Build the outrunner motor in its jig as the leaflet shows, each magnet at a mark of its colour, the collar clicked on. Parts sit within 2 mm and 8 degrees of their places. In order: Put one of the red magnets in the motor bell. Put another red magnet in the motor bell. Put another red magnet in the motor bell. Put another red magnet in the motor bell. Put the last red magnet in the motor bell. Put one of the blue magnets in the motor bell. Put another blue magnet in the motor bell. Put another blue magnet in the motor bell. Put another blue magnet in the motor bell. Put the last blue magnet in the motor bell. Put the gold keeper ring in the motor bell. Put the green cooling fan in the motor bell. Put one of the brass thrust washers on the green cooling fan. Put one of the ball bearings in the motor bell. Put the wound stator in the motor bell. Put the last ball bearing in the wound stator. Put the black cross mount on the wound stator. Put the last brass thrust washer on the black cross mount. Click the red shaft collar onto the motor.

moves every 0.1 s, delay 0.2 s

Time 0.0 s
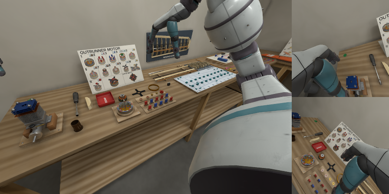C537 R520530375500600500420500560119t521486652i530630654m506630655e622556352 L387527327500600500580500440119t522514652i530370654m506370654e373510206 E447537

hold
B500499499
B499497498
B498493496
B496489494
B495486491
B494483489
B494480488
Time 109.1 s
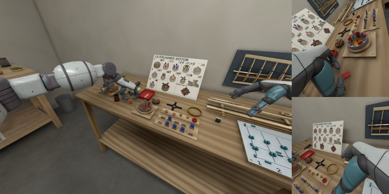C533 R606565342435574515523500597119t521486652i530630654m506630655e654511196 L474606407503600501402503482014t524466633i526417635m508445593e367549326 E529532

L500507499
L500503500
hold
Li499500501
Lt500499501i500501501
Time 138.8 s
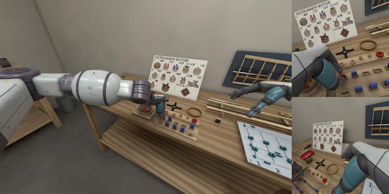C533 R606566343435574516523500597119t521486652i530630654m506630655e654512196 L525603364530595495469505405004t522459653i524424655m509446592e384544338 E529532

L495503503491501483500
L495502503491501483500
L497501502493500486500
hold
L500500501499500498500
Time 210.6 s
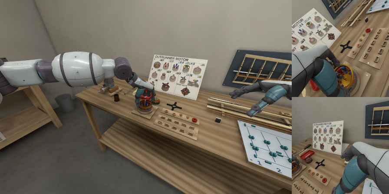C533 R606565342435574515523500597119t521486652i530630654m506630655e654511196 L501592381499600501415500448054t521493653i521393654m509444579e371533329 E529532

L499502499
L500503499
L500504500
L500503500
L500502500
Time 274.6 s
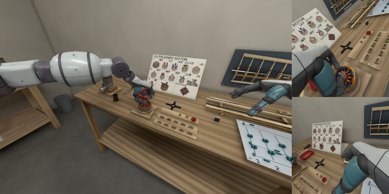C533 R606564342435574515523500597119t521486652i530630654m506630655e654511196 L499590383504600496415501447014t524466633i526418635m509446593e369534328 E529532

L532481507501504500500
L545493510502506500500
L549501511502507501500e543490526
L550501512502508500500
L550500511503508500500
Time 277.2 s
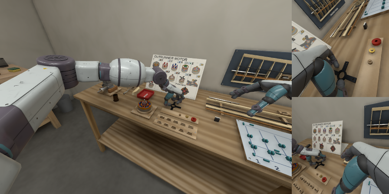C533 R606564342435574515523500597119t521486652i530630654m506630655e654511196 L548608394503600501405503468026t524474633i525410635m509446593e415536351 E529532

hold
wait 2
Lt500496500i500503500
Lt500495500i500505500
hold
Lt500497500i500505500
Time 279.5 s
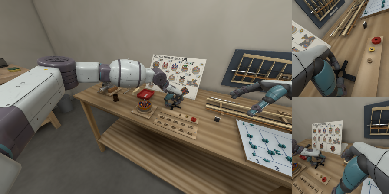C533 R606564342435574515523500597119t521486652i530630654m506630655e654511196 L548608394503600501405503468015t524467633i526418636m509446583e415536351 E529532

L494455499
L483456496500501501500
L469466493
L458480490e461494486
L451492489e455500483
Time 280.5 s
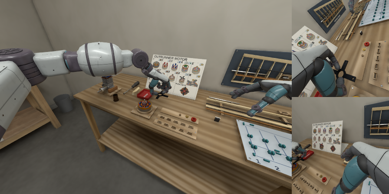C533 R606564342435574515523500597119t521486652i530630654m506630655e654511196 L520583387502600502405503469015t524467634i526419636m509444579e387529339 E529532

L466504492e474505481
L480509496
L491510498
hold
L500502500500500501500
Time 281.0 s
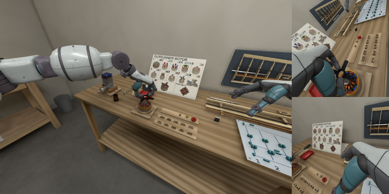C533 R606564342435574516523500597119t521486652i530630654m506630655e654511196 L500584383503600502405503469015t524467634i526419636m509444579e371532329 E529532

hold
hold
L499501501500501499500
L498503502500501498500
L499505502
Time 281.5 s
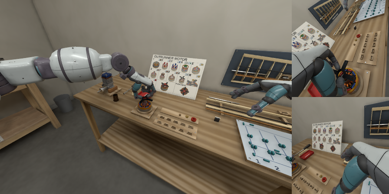C533 R606564342435574515523500597119t521486652i530630654m506630655e654511196 L499586382502600501405502469015t524467634i526419636m509444579e370533328 E529532

L500505501
L500507500
L500509500
L500509500
L500508500
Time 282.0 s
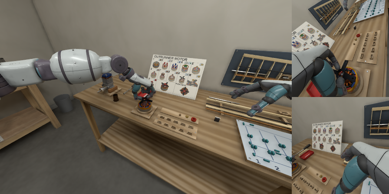C533 R606564342435574515523500597119t521486652i530630654m506630655e654511196 L499588383504600501405504470015t524467634i526419636m509444579e369534328 E529532

L500506500500503499500
L500504500500505499500
L500503500500498500500
L500502499500492500500
L500502499500496500500
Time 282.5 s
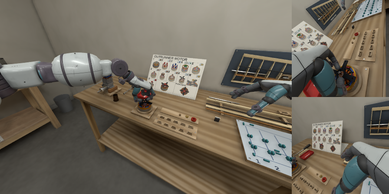C533 R606564342435574515523500597119t521486652i530630654m506630655e654511196 L499592383505600501404505474015t525467634i526419636m509444579e370535328 E529532

L500502500500502500500
hold
hold
L500501500
hold
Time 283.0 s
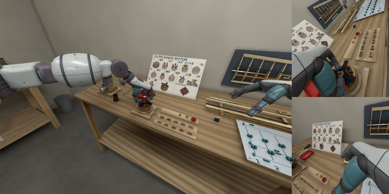C533 R606564342435574515523500597119t521486652i530630654m506630655e654511196 L499593383505600501405505470015t525467634i526419636m509444579e369536328 E529532

Lt500494498i501508497m500500499
Lt500498499i500503499m500500499
Lt500501500i500499500m500500501
Lm500500501
Lt500502500i500498500
Lt500502500
Lt500504500i500496500
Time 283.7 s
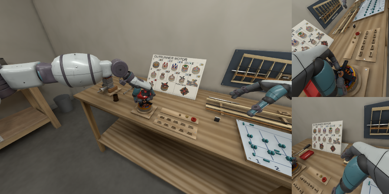C533 R606564342435574515523500597119t521486652i530630654m506630655e654511196 L499593383505600501405505470016t524468634i526418636m509444580e369536328 E529532

Lt500504500i499494500m500501504
Lt500502500m500500507
Lm500500507
Li500500499m500500507
Lm500501506
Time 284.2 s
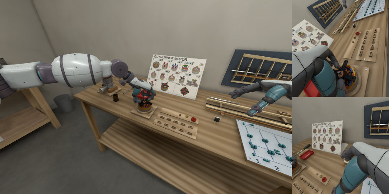C533 R606564342435574515523500597119t521486652i530630654m506630655e654511196 L499593383505600501405505470024t524472634i525411636m509445585e369536328 E529532

Lm500501505
hold
hold
L500490500t500496500i500503500
L501480500t500495500i501505500e501491501
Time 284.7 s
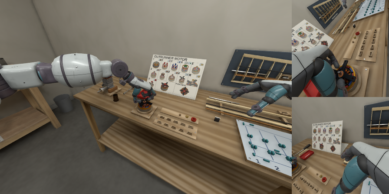C533 R606564342435574515523500597119t521486652i530630654m506630655e654511196 L499593383505600501405505470023t524472634i525412635m509446592e369536328 E529532

L509472497
L520471494500499501500i501504500
L534481491500497501500i500502500
L544494488500495501500t500499499
L549500486500494500500t500501499i500501500e534488521
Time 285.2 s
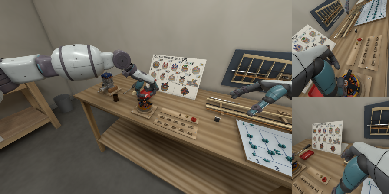C533 R606564342435574515523500597119t521486652i530630654m506630655e654511196 L505581381504600502405504469015t524467634i526417635m509446592e372532330 E529532

L549500485500493500500t500496498i501506498m500500498e535486520
L549499485500493500500t500500501i499500500m500500501e538488520
L549500485500493500500t500496499i500503499m500500499e540488519
L549500486500493500500t500500501i500497501m500500501e544488518
L548501486500493500500i500498501e545489516
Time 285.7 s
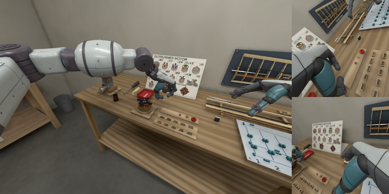C533 R606564342435574515523500597119t521486652i530630654m506630655e654511196 L531581374503600501410503457011t524465633i526421634m509446592e391525341 E529532

L548503486501494500500
L546507486501495500500
L536519489500496500500
L525531492e527509508
L513538496e516513505
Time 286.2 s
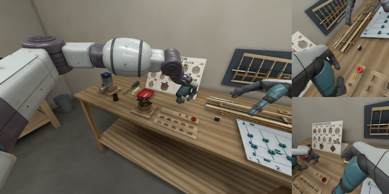C533 R606563342435574515523500597119t521486652i530630654m506630655e654511196 L556582366502600501415502447012t524465633i526418635m509446592e415520349 E529532

Re500499501 L504537499e506517504
L499531500e501515502
L499522500
L499511499
hold
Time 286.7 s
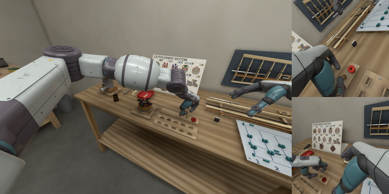C533 R606565342435574515523500597119t521486652i530630654m506630655e654512196 L562602365502600501416502446012t524465633i526418635m509446592e424528352 E529532

hold
hold
L501505501
L501511501
L501513501
L500510501
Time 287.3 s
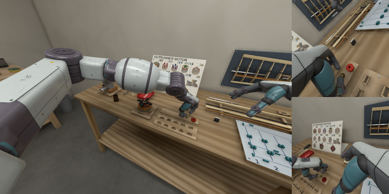C533 R606565343435574515523500597119t521486652i530630654m506630655e654512196 L562604365502600501416502446012t524465633i526418635m509446592e424530353 E529532

L500505500
hold
hold
hold
Lt500498500i500502500
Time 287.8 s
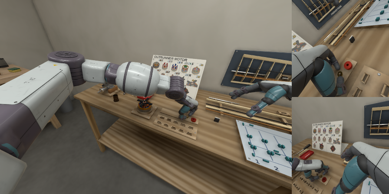C533 R606565343435574515523500597119t521486652i530630654m506630655e654511196 L562609365502600501416502446012t524465633i526418635m509446592e425533353 E529532

Lt500495500i500505500
hold
Li501505500
Li501505500
Li501505500
Lt499498500i500505500
Lt499497500i500505500
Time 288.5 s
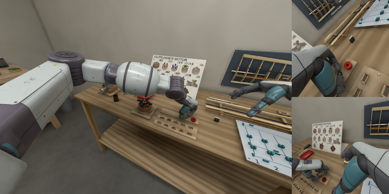C533 R606565343435574515523500597119t521486652i530630654m506630655e654512196 L562609365502600501416502446004t524460633i527425635m509446592e425533353 E529532

Lt500500499i500501499
Lt501498498i501502498m500500497
Lt501498498m500501496
Lt501496499i501503499
Li500503499m500500496
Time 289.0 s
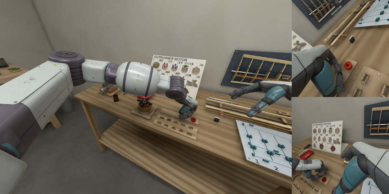C533 R606565343435574515523500597119t521486652i530630654m506630655e654512196 L562608365502600501416502446001t524459633i527429635m509446592e425533353 E529532

L500499500m500500496
L500499500m500500496
L500498500m500500496
L500496500
L500488500
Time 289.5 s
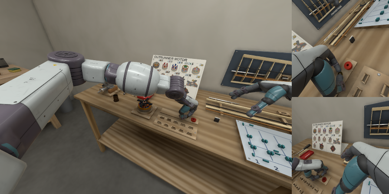C533 R606565343435574515523500597119t521486652i530630654m506630655e654512196 L562608365502600501416502446001t524459633i527429635m509446585e425533353 E529532

L500479500m500499498e500488499
L499466501e497481497
L495458502e492478496
L484455505
L469468507
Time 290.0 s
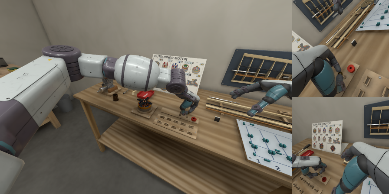C533 R606565342435574515523501597119t521486652i530630654m506630655e654511196 L561599365502600501416502446001t524459633i527429635m509445581e424527352 E529532

L459478513
L452492514e454501486
L450499515e453504484
L450500514e453506482
L449500514500501501500e457508481
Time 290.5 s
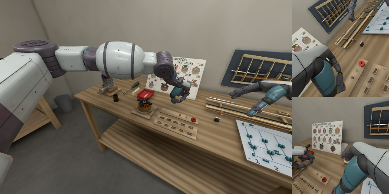C533 R606565342435574515523500597119t521486652i530630654m506630655e654511196 L545584370502600501416503446001t524459633i527429635m509445581e406523347 E529532

L449500514e457508479
L450500515e459509478
L451500515e461510477
L455501513e466508478
L461501511
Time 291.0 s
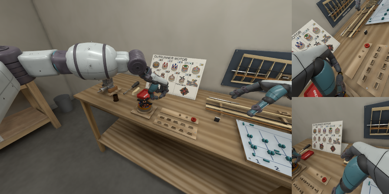C533 R606564342435574516523500597119t521486652i530630654m506630654e654511196 L517583378502600502415503447001t524459633i527429635m509445581e382527336 E529532

L474505507
L486511504
L495508502
hold
hold
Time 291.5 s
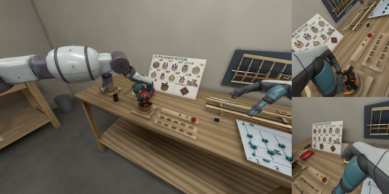C533 R606564342435574516523500597119t521486652i530630654m506630655e654511196 L500585383502600502415503447001t524459633i527429635m509445581e369531327 E529532

hold
L501501500498500500500
L502503501496500500500
L501506501
L500507500
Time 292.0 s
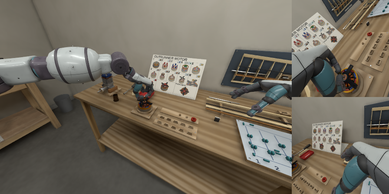C533 R606564342435574515523500597119t521486652i530630654m506630655e654511196 L499586383502600500415502447001t524459633i527429635m509445581e369531327 E529532

L500505499
L500504499
L500504500
L500504500
hold
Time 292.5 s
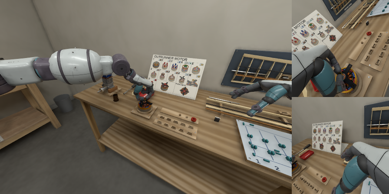C533 R606564342435574515523500597119t521486652i530630654m506630654e654511196 L500589383502600498415501447001t524458633i527429635m509445581e370532328 E529532

hold
L500502501
hold
L500500500
L500503500
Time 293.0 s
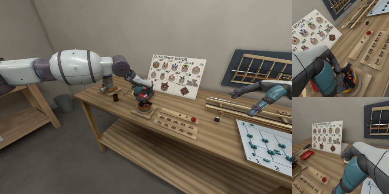C533 R606564342435574515523500597119t521486652i530630654m506630654e654511196 L499590383502600498415500447001t524459633i527429635m509445581e370532328 E529532

L500505500
L500504500
hold
hold
Lt500497499i500502499
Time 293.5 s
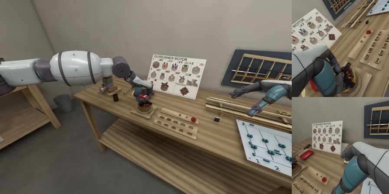C533 R606564342435574515523500597119t521486652i530630654m506630655e654511196 L499591383502600498415500447001t524459633i527429635m509445581e370533328 E529532

Lt500499500i500501500
Lt500501500i500499500
hold
Lt500502500i500499500
Lt500502500i499497500m500500502
Lt500505500i499493500m500501506
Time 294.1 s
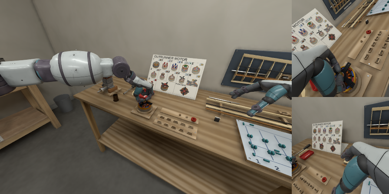C533 R606564342435574515523500597119t521486652i530630654m506630654e654511196 L499591383502600498415501447002t524459633i527428635m509445581e370533328 E529532

Lt500504500i499493500m500500508
Lt500502500m500500508
Lm500500506
hold
hold
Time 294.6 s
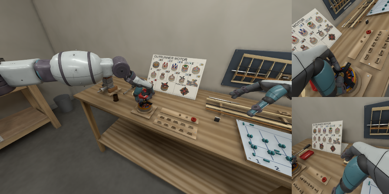C533 R606564342435574515523500597119t521486652i530630654m506630654e654511196 L499591383502600498415501447010t524464633i526421635m509446589e370533328 E529532

L500489500t500503500i499497500
L502478500t500506501i499493500
L513474496t500507501i499493500e508488505
L527478490t500505500e518485512
L541488486500500500500e526488518
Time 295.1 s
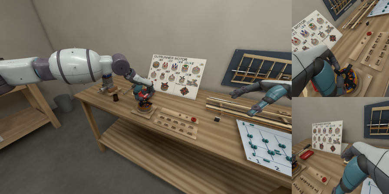C533 R606564342435574515523500597119t521486652i530630654m506630654e654511196 L500587383502600498415501447014t524466633i526418635m509446592e370532328 E529532

L549497484e534489522
L551500483501500500500e537489522
L551500483e539488521
L551500482
L551498483502499499500
